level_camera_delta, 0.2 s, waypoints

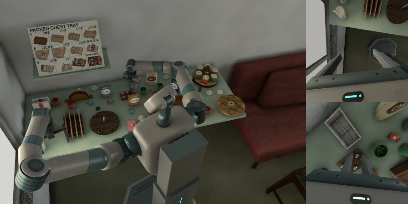R -105 1530 1455, 0 100 1, 89 0 -46, 30. L -482 1268 785, 0 100 0, 84 0 54, 128. Base. Camera 1558, 3 75 66, 100 -4 0

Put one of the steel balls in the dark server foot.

R500501500500500500483 L500500500500500500500 B500500500
